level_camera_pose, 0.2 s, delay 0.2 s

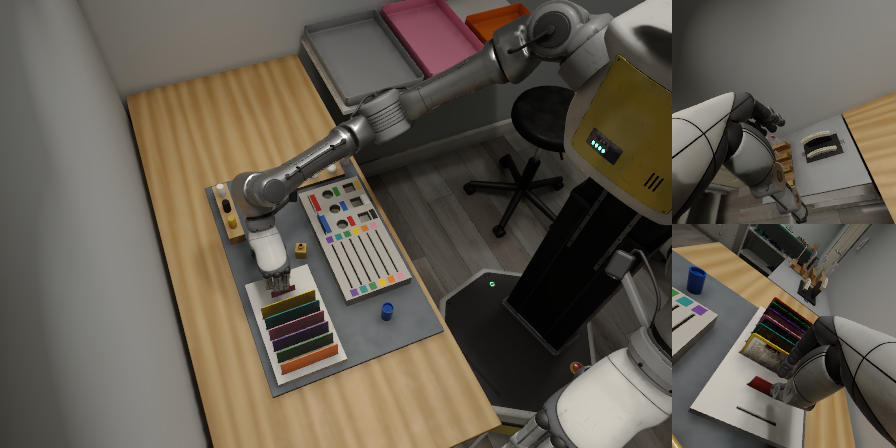R -119 1074 579, 3 100 -9, 30 -10 -95, 2, tips 16 37 134, 17 64 136, 7 47 80, -11 43 71. L 234 600 140, 0 100 0, 81 0 59, 104, tips 9 10 133, 25 -112 135, 7 -113 135, -11 -113 131. Base. Camera 1156, 0 82 57, 100 0 0
R470768395503600491530490405002t500500500i500500500m500500500r500500500 L559650285500600500581500559104t500500500i500500500m500500500r500500500 B500500500

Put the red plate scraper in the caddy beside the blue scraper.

R470775394503600491532491406002
